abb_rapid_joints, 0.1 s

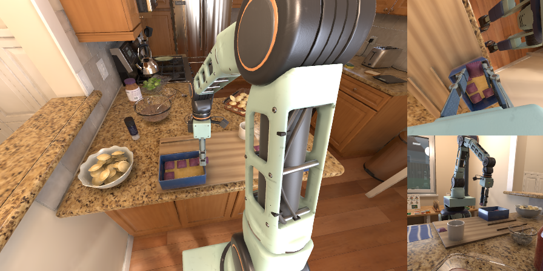R joints 0 17 9 113 0 61 107, 403 60 1050, -19 1 -98, -97 14 19, 42. Torso joints 411. Base. Camera 1 122 1553, 72 -12 -68, -16 -99 0
MoveAbsJ [-0.2,17.0,8.5,112.6,-0.1,61.2,106.7], vmax, fine, tool0;
g_MoveTo 41.7;
Set_torso [411.3];
Set_base [0.0,0.0,0.0];

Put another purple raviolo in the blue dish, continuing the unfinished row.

MoveAbsJ [-4.5,19.8,11.0,108.0,0.3,64.7,108.8], vmax, fine, tool0;
g_MoveTo 39.8;
Set_base [0.0,-0.2,0.0];
